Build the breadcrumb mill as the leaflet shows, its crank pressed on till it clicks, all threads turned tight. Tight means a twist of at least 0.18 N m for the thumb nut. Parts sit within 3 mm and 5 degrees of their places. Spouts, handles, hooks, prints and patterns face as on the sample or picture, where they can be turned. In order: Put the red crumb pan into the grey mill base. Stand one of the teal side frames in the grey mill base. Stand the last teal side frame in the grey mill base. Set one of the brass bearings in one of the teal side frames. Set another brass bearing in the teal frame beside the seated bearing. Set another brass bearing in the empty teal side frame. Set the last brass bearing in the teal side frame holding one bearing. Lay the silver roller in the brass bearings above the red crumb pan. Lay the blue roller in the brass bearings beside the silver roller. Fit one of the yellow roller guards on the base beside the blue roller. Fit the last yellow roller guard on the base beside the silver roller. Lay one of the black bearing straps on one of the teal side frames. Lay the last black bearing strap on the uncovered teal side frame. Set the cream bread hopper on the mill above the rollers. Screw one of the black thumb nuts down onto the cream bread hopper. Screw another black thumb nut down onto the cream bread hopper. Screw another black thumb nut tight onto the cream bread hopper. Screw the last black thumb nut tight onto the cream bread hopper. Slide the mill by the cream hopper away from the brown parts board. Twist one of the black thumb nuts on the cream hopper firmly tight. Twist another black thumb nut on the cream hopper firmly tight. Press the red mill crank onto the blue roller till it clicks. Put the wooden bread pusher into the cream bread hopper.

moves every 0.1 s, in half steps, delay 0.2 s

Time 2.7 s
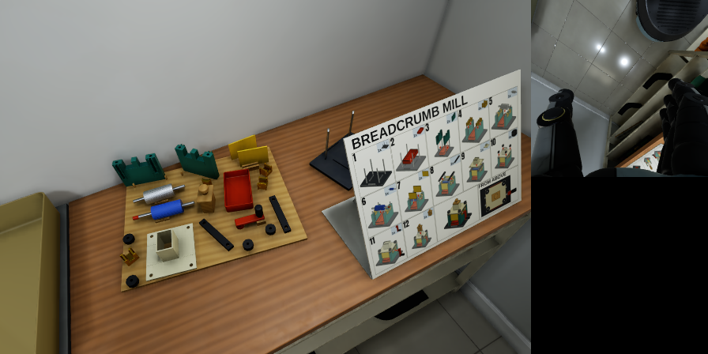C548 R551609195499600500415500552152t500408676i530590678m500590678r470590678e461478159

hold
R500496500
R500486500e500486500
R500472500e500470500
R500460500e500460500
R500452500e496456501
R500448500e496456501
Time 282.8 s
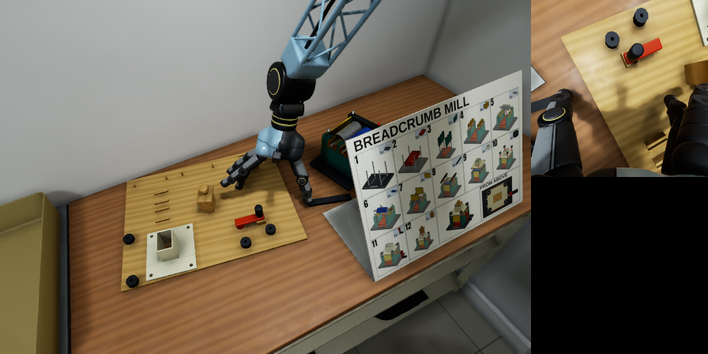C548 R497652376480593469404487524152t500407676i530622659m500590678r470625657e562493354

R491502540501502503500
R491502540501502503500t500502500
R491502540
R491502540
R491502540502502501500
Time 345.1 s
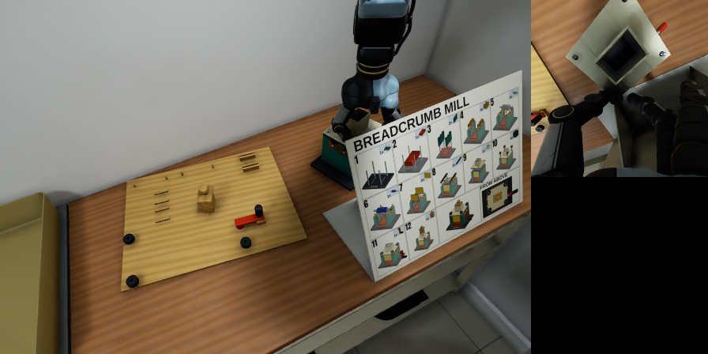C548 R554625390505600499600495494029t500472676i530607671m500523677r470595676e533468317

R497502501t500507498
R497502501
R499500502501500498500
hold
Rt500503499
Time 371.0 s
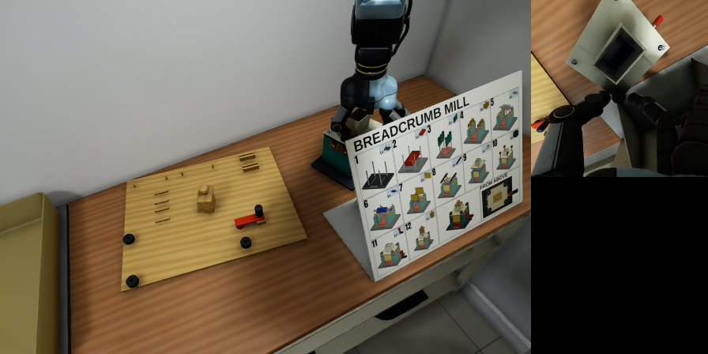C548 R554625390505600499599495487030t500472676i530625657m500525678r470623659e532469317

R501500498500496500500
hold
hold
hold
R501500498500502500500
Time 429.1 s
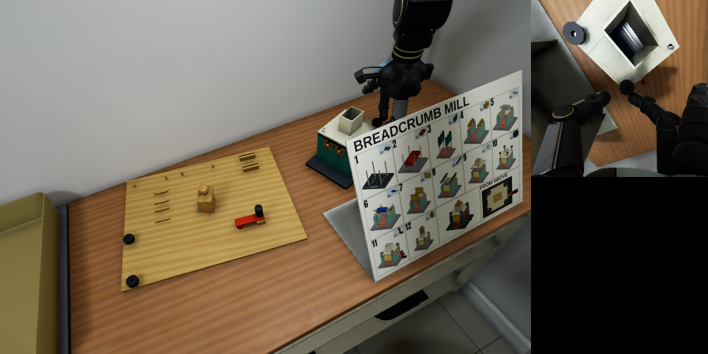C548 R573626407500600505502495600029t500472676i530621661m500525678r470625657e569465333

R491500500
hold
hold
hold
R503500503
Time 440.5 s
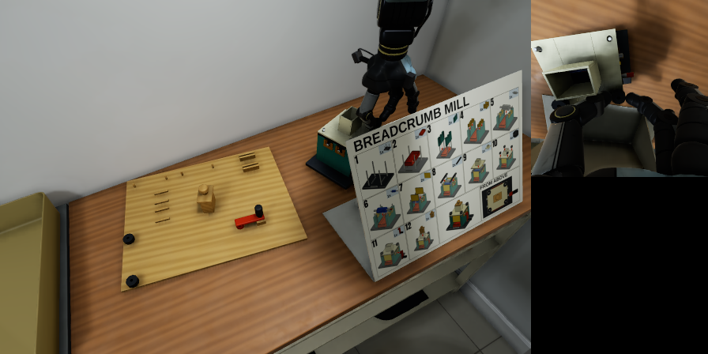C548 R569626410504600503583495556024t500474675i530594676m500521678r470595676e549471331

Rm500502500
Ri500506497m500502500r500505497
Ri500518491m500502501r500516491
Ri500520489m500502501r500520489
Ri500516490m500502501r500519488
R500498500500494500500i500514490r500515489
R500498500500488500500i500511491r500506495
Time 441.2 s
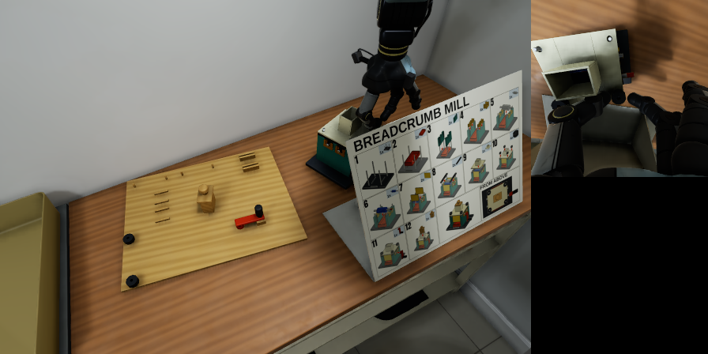C548 R569626410504600503583495556029t500473675i530611668m500524678r470612667e549471332

R500498500500478500500
R500498500501466498500i500504496r500505496
R500498500500456500500
R500500500500446500500r500505496
R500500500500440500500
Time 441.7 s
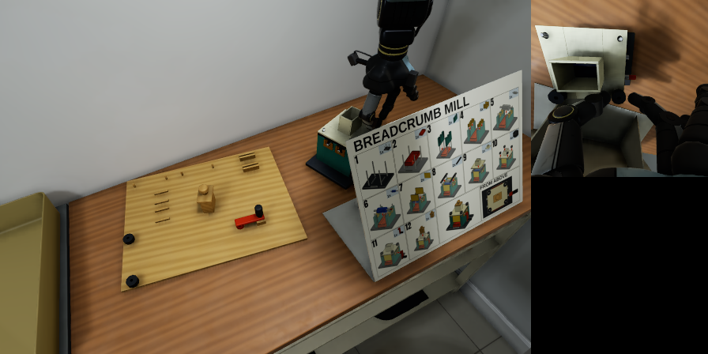C548 R569626410504600504569494572029t500473675i530624658m500525678r470621660e552470331

R500500500500438500500
R500498500500438500500
R500498500500438500500r500502498
R500500500500440500500
R500500500500442500500
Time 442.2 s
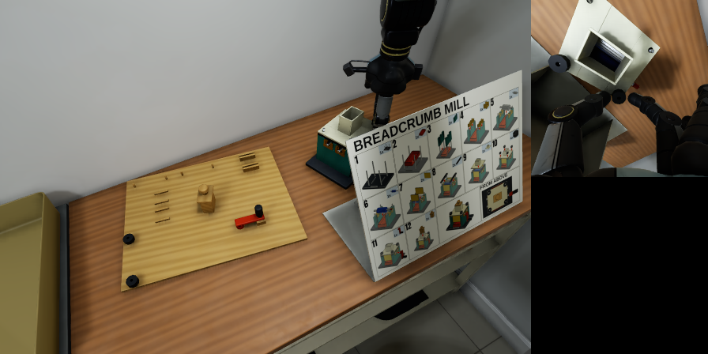C548 R569626410501600505519494598029t500473675i530624657m500525678r470623659e562467333

R500500500500450500500r500503497
R500498500500460500500
R500500500500472500500
R500500500500480500500
R500500500499488502500
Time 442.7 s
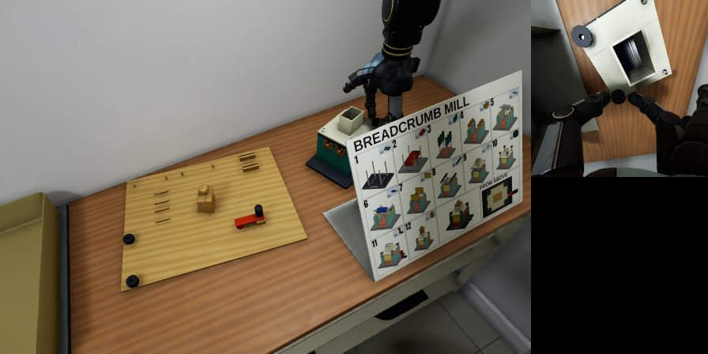C548 R568626410499600505472494596029t500473675i530624657m500525678r470622659e572466334

R500498500499492502500
hold
R500500500
hold
hold
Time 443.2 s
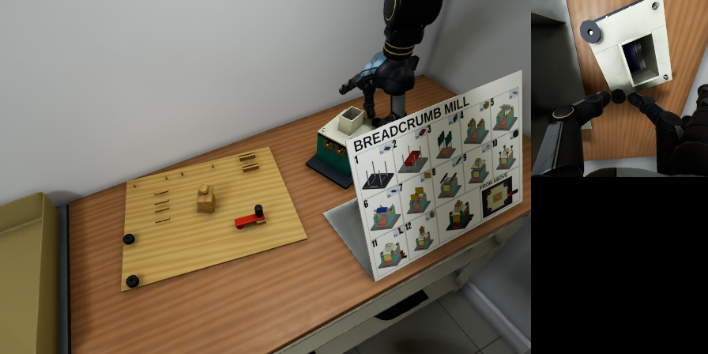C548 R568626410498600505464494593029t500473675i530624657m500525678r470622659e575466335

Rt500501501m500498500r500502498
Rt500504501m500495500
hold
Rt500505500m500495500r500503497
Rt500500499m500495500
Rt500506498i500499501m500492497r500503497
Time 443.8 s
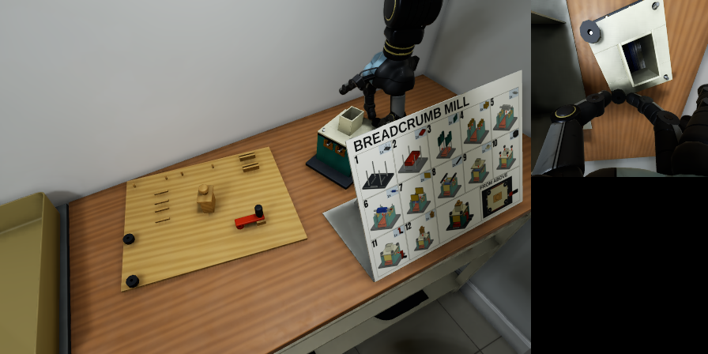C548 R569626410498600505464495593023t500475676i530624657m500521678r470621660e575466335

Rt500515494i500496504m500480491r500500499
Rt500524490i500493505m500469484r500496503
Rt500525490i500492506m500467483r500494505
Ri500492506r500494504
Ri500492505r500496503
Ri500492505r500496502
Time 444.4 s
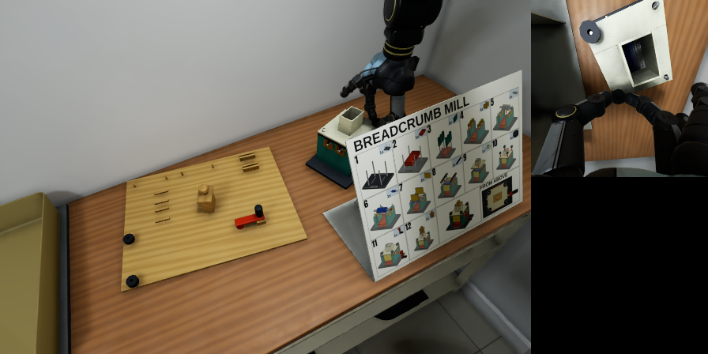C548 R569626410498600505464495593019t500477675i530617663m500519677r470613667e575466335

Ri500492505m500467483r500494504
R499500502500502500500i500493504r500496503
R499500502500516500500i500494504r500494503
R499498502500528500500i500494504r500497501
R500498500500534500500
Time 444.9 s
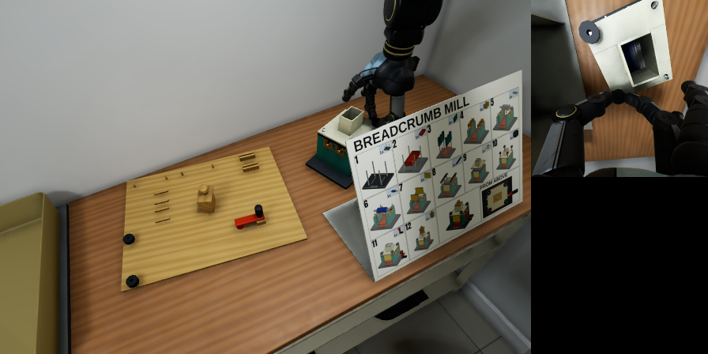C548 R569626410498600505469495595018t500477675i530605670m500518677r470606671e574466335

R500498500500536500500i500494503m500468484r500496502
R500500500501536498500i500493504r500494503
R499500502501536498500
R499500502500536500500
R500500500500536500500i500498501r500496501
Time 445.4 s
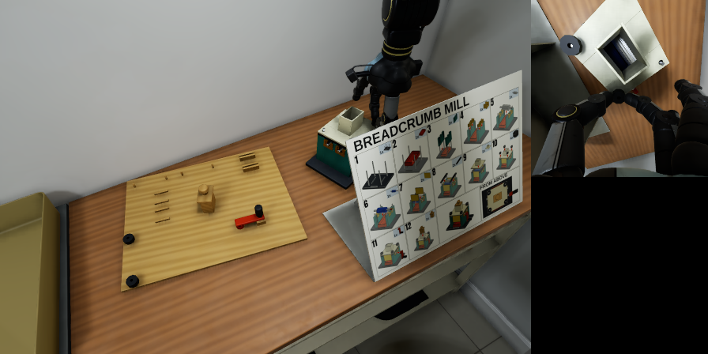C548 R569626410500600506501494600017t500478675i530597675m500518677r470599675e567466333

R500500500500538500500
R497502501500538500500
R499502502500536500500
R500502500500536500500
R500502500500538500500
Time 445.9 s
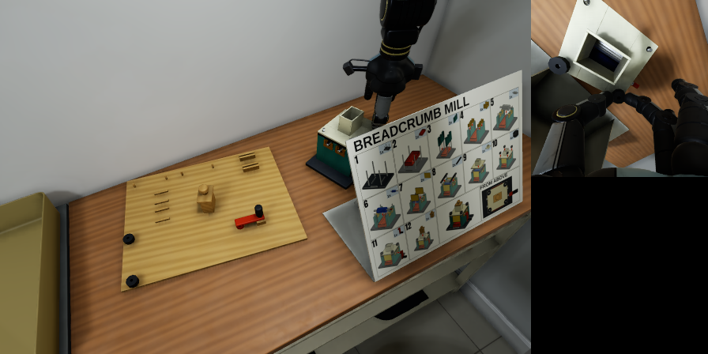C548 R569625410502600505531494595016t500478675i530595676m500518677r470595676e562467333

R500502500500536500500
R500504500500526500500
R499506502500516500500t500518492i500501500m500475489r500501500
R499508502498512499500t500512495i500503498m500481492r500503499
R499510502500512500500t500507498i500506497m500486495r500506498
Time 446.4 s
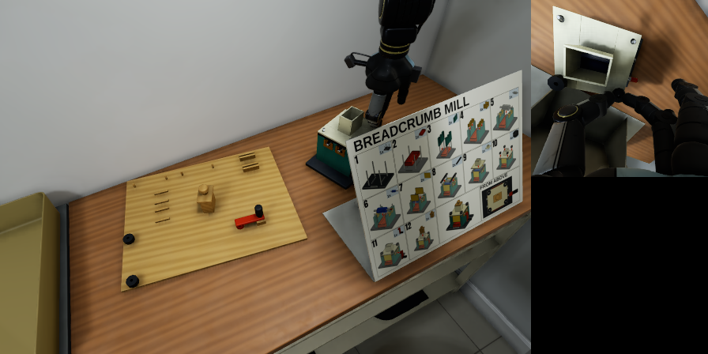C548 R569625410503600505556494583010t500481674i530595676m500515676r470595676e556468331

R500510500500514500500t500503499i500508496m500492497r500508496
R500510500500514500500t500500501i500511494m500498499r500510494
R500510500498512499500i500511493r500511493
R500510500500512500500t500501500i500510494r500511494
R502510501500512500500i500508495m500497500r500508495
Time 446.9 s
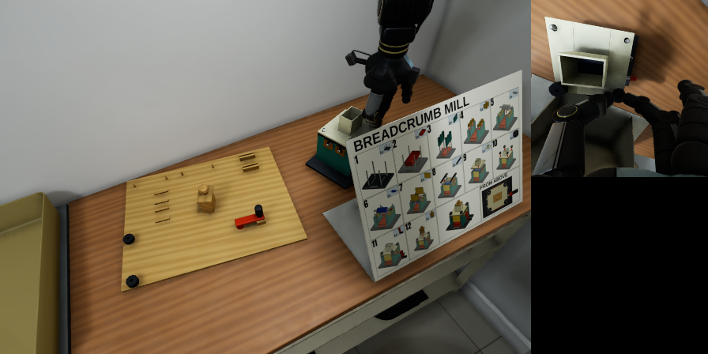C548 R568624410504600505565494576013t500479675i530605671m500515676r470604671e554469331

R502510501500512500500i500506496r500505497
R502510501498512499500
R501510498498516499500
R501510498500524500500
R502510496500528500500
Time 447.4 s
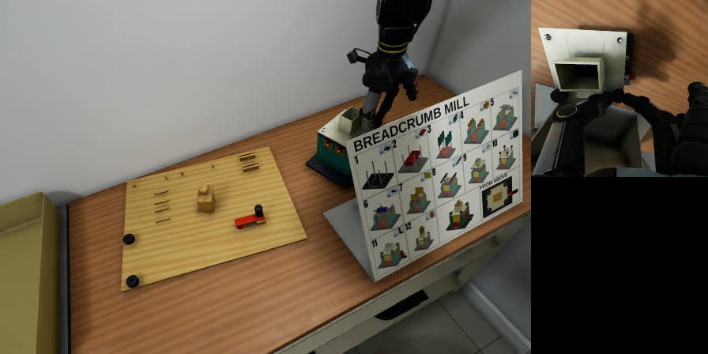C548 R568624410504600504573494568013t500478675i530615665m500515675r470615665e552470331

R502510496499518502500t500503499r500501499
hold
hold
R500500500500500500500i500501500
hold
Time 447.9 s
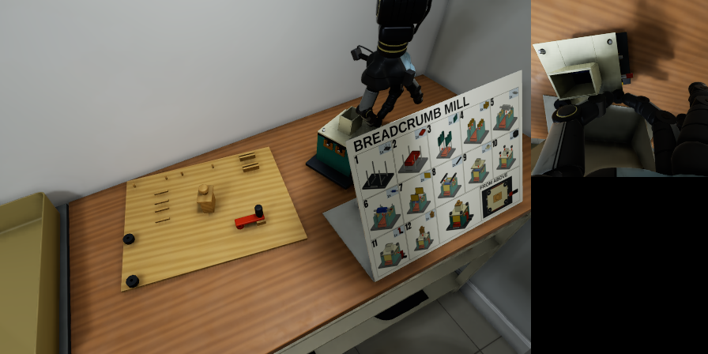C548 R568624411504600504583494556013t500478675i530616664m500514675r470616664e550470331

Rt500503499
Rt500504499i500502498m500497499
Rt500503500m500498500
R500500500
Ri500504497
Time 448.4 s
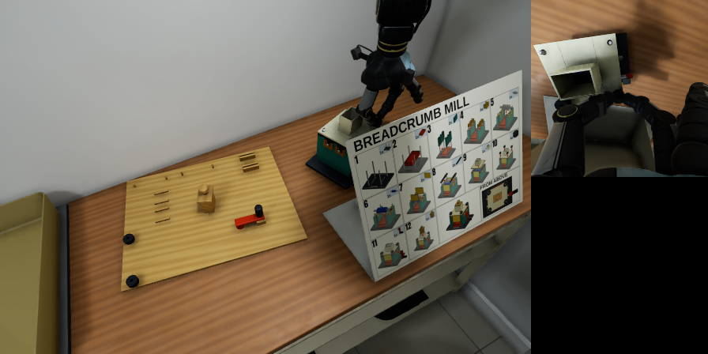C548 R568624411504600504583494556011t500480675i530617664m500514676r470616664e550470330

Rt500503499m500497499
Rm500496499
Ri500501499m500497499
Rt500501500i500498502m500499500
Rt500499500i500497502m500501500
hold
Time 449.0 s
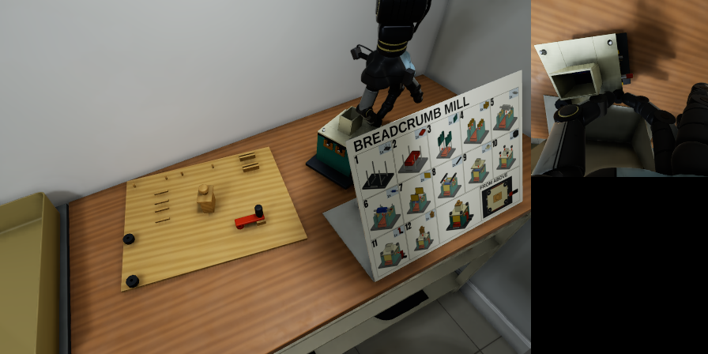C548 R568624411504600504583494556010t500481675i530618663m500514676r470616664e550470330

Rt500498500m500502500
Rt500498500i500499501m500502500
Rt500495500i500501500m500506500
Rt500492500i500504497m500510501r500503497
Rt500492501i500506495m500510502r500506495
Rt500496501r500507495
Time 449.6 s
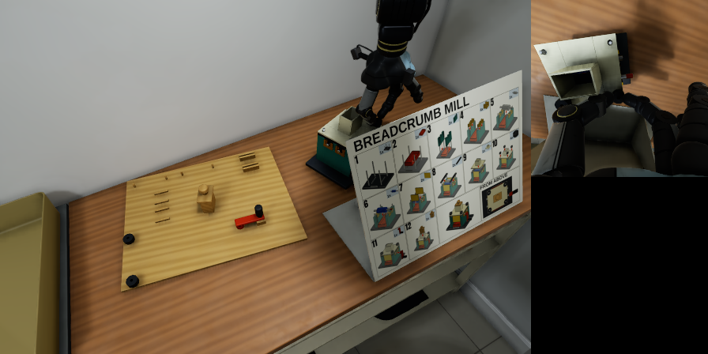C548 R568624411504600504583494556015t500478675i530616664m500516676r470616664e550470331

Ri500505496m500503501r500505496
Ri500505496r500503498
R500502500
R502506496498494499500r500501499
R502510495498486499500i500502498
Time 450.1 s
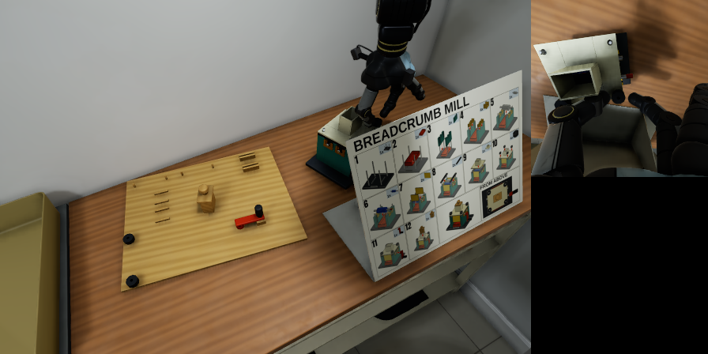C548 R568624411504600504583494556031t500472676i530622659m500525678r470623658e550470331

R502508496498476499500
R501504498500466500500i500503497
R500502500500456500500
R501502498500446500500
R501502498500440500500
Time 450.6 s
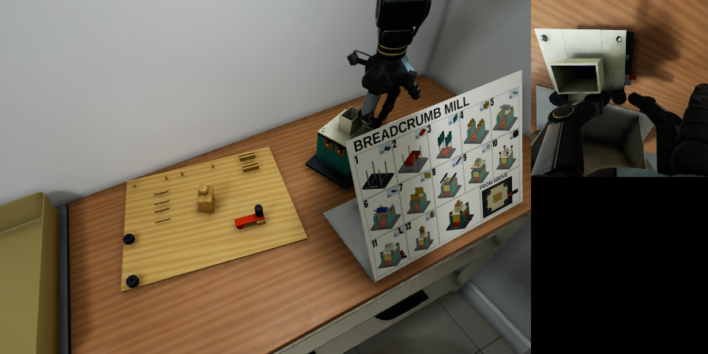C548 R569626410504600504572494570031t500472676i530622659m500525678r470624657e552470332

R501502498500438500500
R503504499498438499500
R502504501498438499500
R500504500500438500500
R500504500502442501500
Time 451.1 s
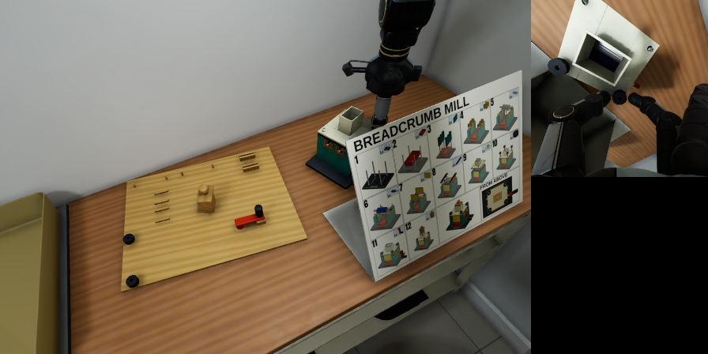C548 R569626410502600505518495598030t500472676i530622659m500525678r470624657e565467334

R501502498500452500500
R501500498501462498500
R500502500500472500500
R500502500500480500500
R500502500500488500500
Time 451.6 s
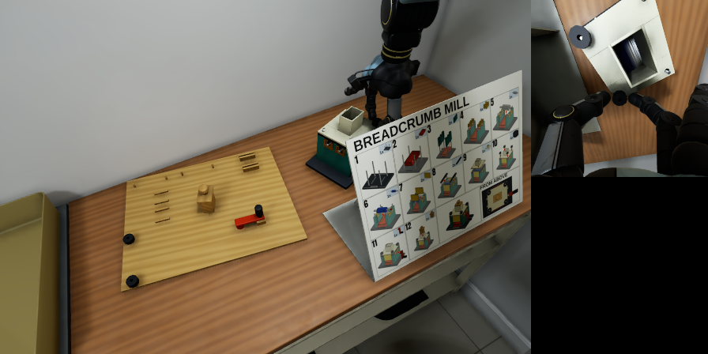C548 R569627410500600505475495597030t500472676i530622659m500526678r470624657e572466335

R500502500500494500500
hold
hold
Rt500503500i500502498m500499501
Rt500505500m500496501
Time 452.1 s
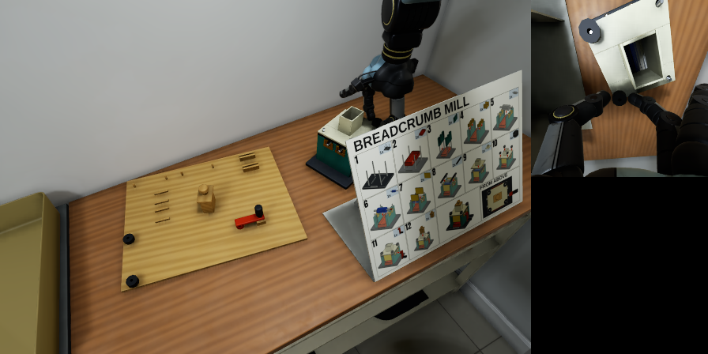C548 R569627410499600506464494593030t500472676i530622659m500525678r470624657e574466335

Rt500505500m500496500
R499502497t500505500i500503497m500495500
Rt500501500m500494500
hold
Rt500502499m500498499
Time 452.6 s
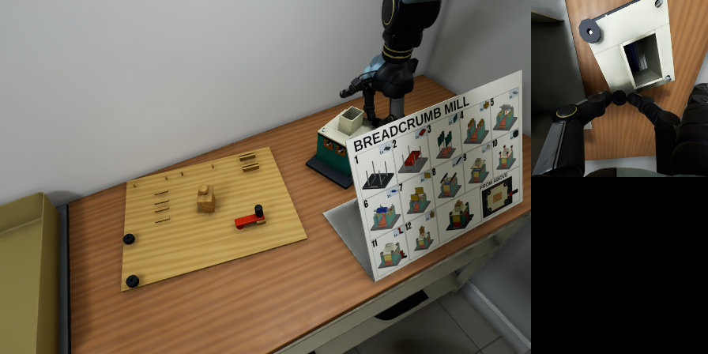C548 R569627410499600506464494593023t500477676i530621660m500522678r470624657e574466335

Rt500512496i500502499m500485494r500496503
Rt500520492i500498502m500472487r500493506
Rt500524490i500494505m500466483r500492506
Rt500523490i500492506r500492506
R500500500i500492506r500492506
Ri500493505r500492505
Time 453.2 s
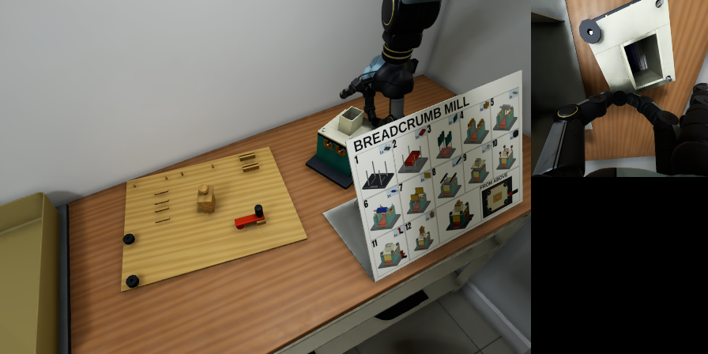C548 R569627409499600506464494593018t500479675i530619662m500520677r470619662e574466335

Ri500492505r500492505
Ri500492505r500492505
Rr500492505
Ri500494503m500466484r500492504
R500502500i500495503r500491504
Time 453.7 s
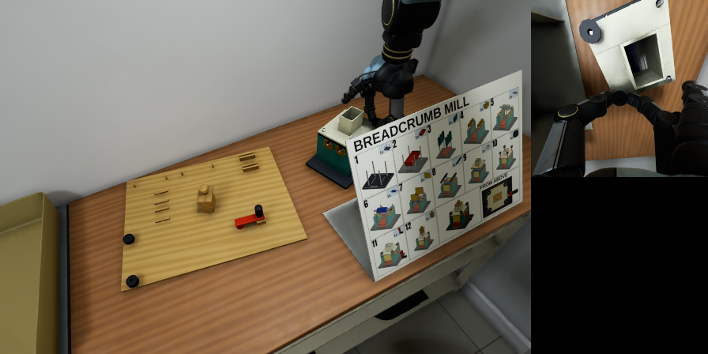C548 R569627409499600506464495593017t500479675i530606671m500520677r470606670e574466335

Ri500495502r500493504
Ri500496502
hold
Ri500496502r500498501
hold
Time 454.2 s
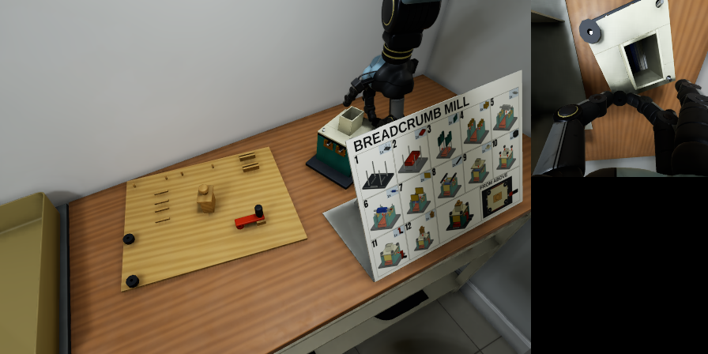C548 R569627409499600506464494593017t500479675i530599674m500520677r470596676e574466335

R500502500498506499500
R500502500498520499500
R500502500500530500500
R498502499500536500500
R498502499500538500500
